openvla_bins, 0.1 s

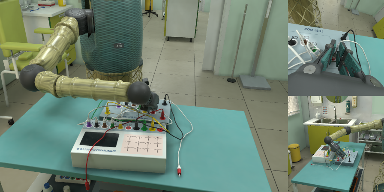R 43 34 1138, 27 19 95, 94 18 -30, 12. Camera 664, 2 -88 -48

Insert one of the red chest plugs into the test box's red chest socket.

128 126 126 128 128 128 0
